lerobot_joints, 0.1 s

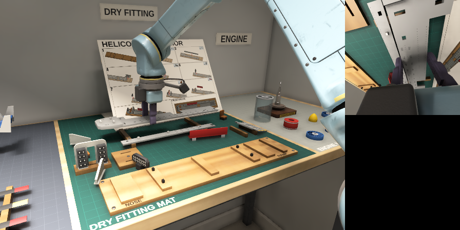R joints 13 39 28 94 -38 61 -84, 601 53 58, 1 0 -100, 100 0 1, 46. Torso joints 430. Camera 15 300 287, 84 -44 -32, -47 -88 1
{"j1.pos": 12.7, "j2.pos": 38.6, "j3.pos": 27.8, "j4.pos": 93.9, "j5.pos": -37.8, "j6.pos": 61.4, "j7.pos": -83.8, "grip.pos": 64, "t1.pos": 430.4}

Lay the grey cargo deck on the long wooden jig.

{"j1.pos": 15.1, "j2.pos": 32.4, "j3.pos": 30.6, "j4.pos": 101.2, "j5.pos": -36.2, "j6.pos": 60.4, "j7.pos": -82.3, "grip.pos": 51, "t1.pos": 430.8}
